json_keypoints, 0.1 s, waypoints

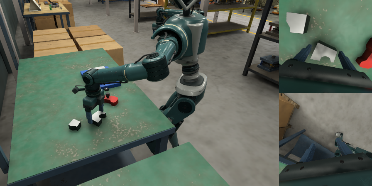R 322 -429 138, 0 -1 -100, -99 -16 0, 70. L 288 545 30, 1 1 -100, 5 -100 -1, 90. Base. Camera -203 1137 632, 34 -77 -54, -91 -41 1
{"right": {"points": [322.0, -428.4, 258.3, 366.1, -422.1, 138.1, 277.2, -436.7, 138.5]}, "left": {"points": [286.7, 544.4, 149.6, 291.2, 490.7, 29.2, 285.3, 600.1, 30.0]}, "base": [0.0, 0.0, 0.000]}

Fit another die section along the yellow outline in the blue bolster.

{"right": {"points": [322.3, -427.6, 258.5, 366.3, -420.8, 138.2, 277.0, -436.9, 138.8]}, "left": {"points": [286.4, 544.4, 147.5, 289.8, 510.6, 27.3, 286.1, 580.1, 27.8]}, "base": [0.1, -0.1, 0.000]}
